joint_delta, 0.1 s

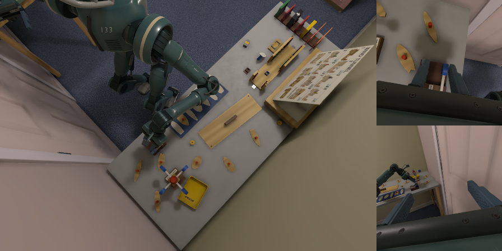R joints -19 39 63 134 -53 77 -38, 292 -304 1068, 57 81 -12, 82 -57 7, 110. L joints -12 46 18 130 -127 82 3, 402 352 827, 55 -15 -82, -27 -96 0, 38. Torso joints 308. Base. Camera 388 571 1827, -16 -10 -98, -51 86 -1

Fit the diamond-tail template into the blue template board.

L631475370454361521643500 B500500500
